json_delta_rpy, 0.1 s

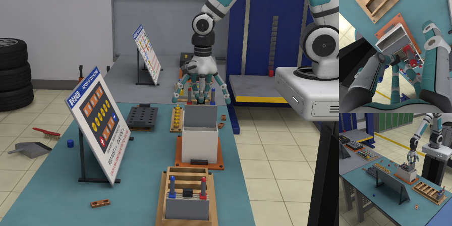R 421 -77 232, 0 0 -100, -8 -100 0, 8, tips 0 -12 146, 89 -29 145, 7 10 146, -7 10 146, -89 -29 145. Base. Camera 587 1311 684, -4 -94 -34, -100 4 1

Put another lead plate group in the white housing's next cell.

{}
